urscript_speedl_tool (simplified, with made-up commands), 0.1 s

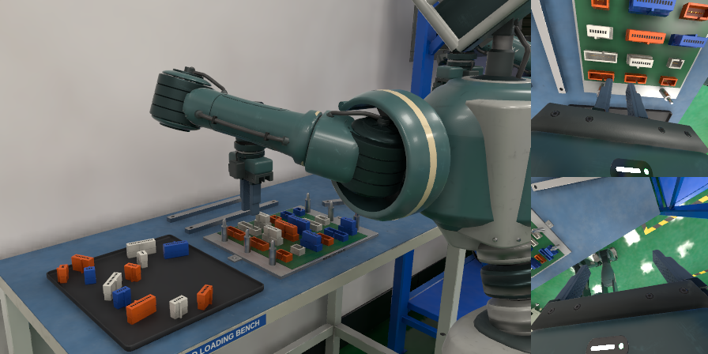R 476 212 1256, 0 100 0, 90 0 43, 110. L -30 393 1071, 0 100 1, 57 0 -82, 25. Base. Camera 483, 0 29 96, 100 -1 0

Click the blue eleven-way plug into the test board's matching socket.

right: speedl(in_tool([0.000, 0.000, 0.000, 0.00, 0.00, 0.00]), a=5)
right: rq_move(0)
left: speedl(in_tool([-0.284, -0.032, 0.001, 0.05, 0.00, 0.32]), a=5)
left: rq_move(197)
set_base([0.000, 0.000, 0.00])
